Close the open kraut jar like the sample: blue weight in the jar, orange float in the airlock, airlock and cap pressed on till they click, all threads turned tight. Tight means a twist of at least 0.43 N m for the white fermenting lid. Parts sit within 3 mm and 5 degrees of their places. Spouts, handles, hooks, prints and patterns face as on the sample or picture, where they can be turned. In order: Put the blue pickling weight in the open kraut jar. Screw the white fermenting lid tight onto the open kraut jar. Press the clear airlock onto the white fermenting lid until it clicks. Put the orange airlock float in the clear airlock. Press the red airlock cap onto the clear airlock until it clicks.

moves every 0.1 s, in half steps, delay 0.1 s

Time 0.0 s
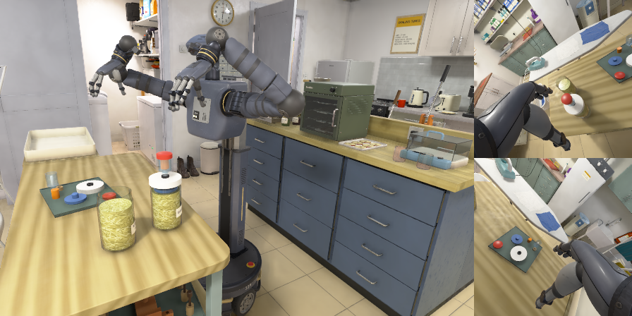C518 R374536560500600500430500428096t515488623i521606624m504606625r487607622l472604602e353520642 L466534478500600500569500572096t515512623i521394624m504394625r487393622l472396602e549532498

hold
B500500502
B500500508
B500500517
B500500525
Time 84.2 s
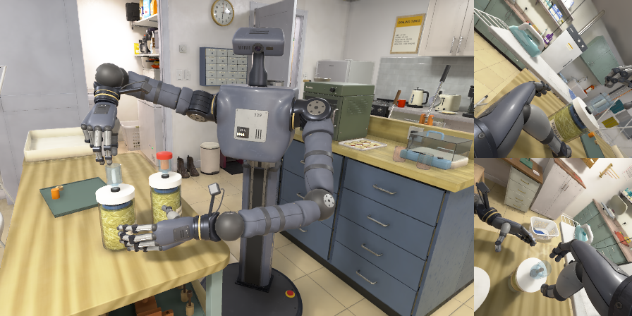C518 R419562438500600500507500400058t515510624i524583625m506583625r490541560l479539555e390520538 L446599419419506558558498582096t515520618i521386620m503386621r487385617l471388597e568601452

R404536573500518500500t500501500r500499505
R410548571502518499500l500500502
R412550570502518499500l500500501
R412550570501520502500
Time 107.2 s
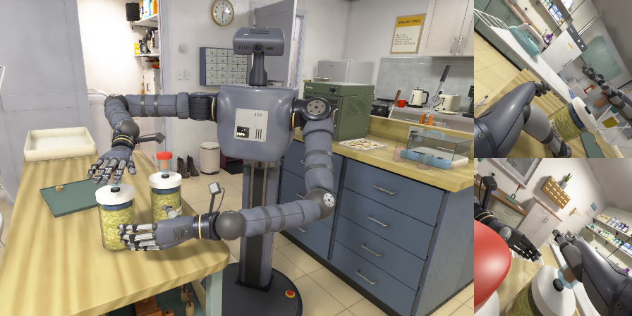C518 R429586430505588453511453413028t556604574i526641600m504653602r483642602l460623585e386546544 L446598419418506558558498582096t515520618i521386620m503386621r487385617l471388597e568601452

R497548499r499504495
R496550500
Rr499504494
R495546498i500499500r500503495
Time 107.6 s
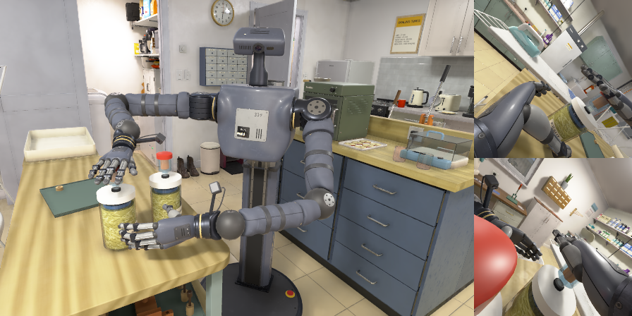C518 R429586430505588453512453412028t556604574i527641600m504653602r482643600l460623585e386545544 L447598420418506558558498582096t515520618i521386620m503386621r487385617l471388597e568602452

R495534498i500503497r500503495
R494520496r500503494
R494502496r500503494
R494490496i500500499r500500498
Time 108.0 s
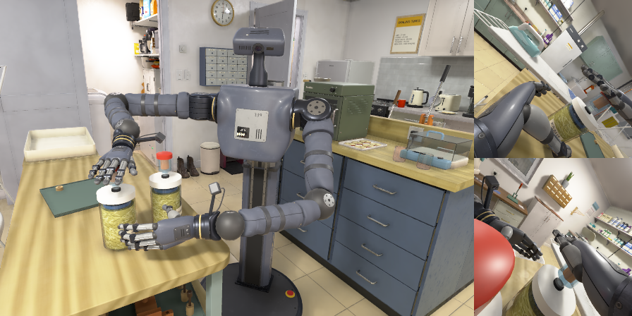C518 R429586430506589455511454412028t556604574i527641600m504653602r482644599l460623585e386545544 L446598420419506558558498582096t515520618i521386620m503386621r487385617l471388597e568602452

R496488497i500500499r500499500
hold
Ri500503496r500499500
R500498500r499504495
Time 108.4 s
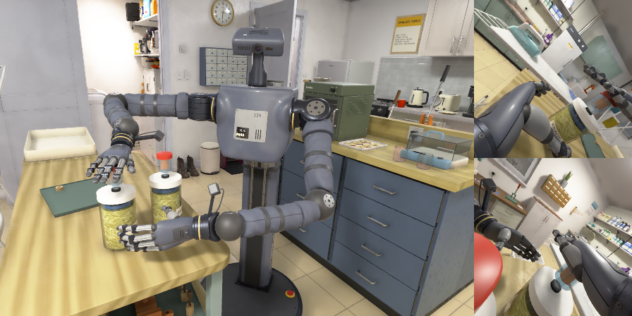C518 R429584430506589454510454412028t556604574i526640601m504653602r483641602l460623585e386545544 L446599419419506558558498582096t515520618i521386620m503386621r487385617l471388597e568602451

R499496498
R499484498
R501466502r500504495
R497440508
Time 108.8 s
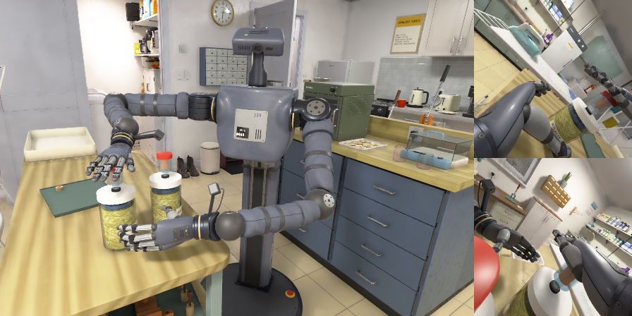C518 R428582430506589454510454412028t556604574i526640601m504653602r482642601l460623585e386544545 L446599419419506558558498582096t515520618i521386620m503386621r487385617l471388597e568602452

R494424519
R485424538
R480438554
R480460550r500499500
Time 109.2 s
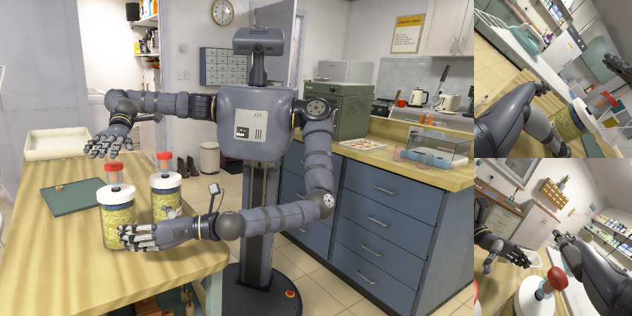C518 R426567435506589454510454412028t556604574i526640601m504653602r483642601l460623585e386541553 L446599419419506558558498582096t515520618i521386620m503386621r487385617l471388597e568602452

R487478533r500503496
R495492513
R499498503
hold
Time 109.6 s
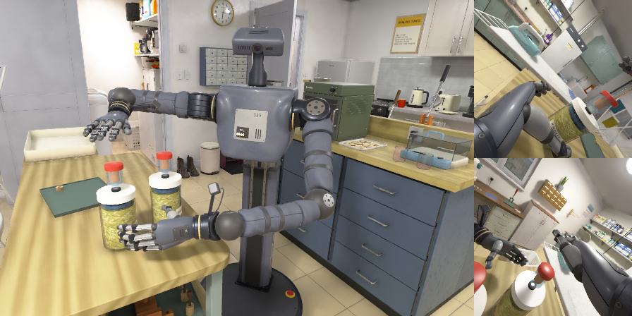C518 R424563441506589454510453412028t556604574i526640601m504653602r483642602l460623585e386541558 L446599419419506558558498582096t515520618i521386620m503386621r487385617l471388597e568602452

hold
hold
hold
hold
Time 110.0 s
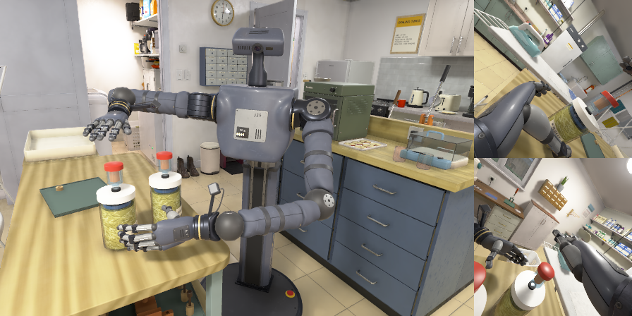C518 R424563442506589454510454412028t556604574i526640601m504653602r483642601l460623585e386541558 L446599419419506558558498582096t515520618i521386620m503386621r487385617l471388597e568602452

hold
hold
hold
hold
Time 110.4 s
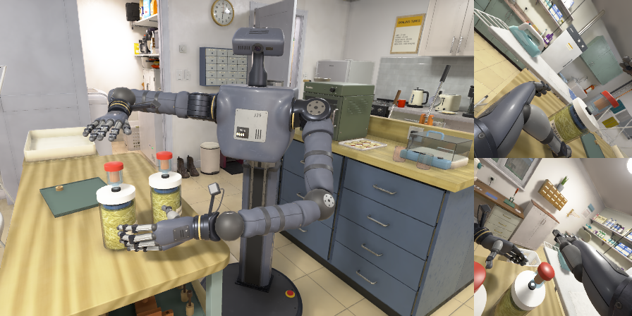C518 R424563441506589454510454412028t556604574i526640601m504653602r483642601l460623585e386541558 L446599419419506558558498582096t515520618i521386620m503386621r487385617l471388597e568602452

hold
hold
hold
hold
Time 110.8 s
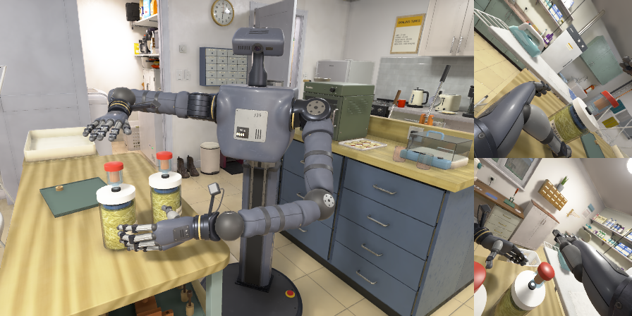C518 R424563441506589454510454412028t556604574i526640601m504653602r483642601l460623585e386541558 L446599419419506558558498582096t515520618i521386620m503386621r487385617l471388597e568602452

done
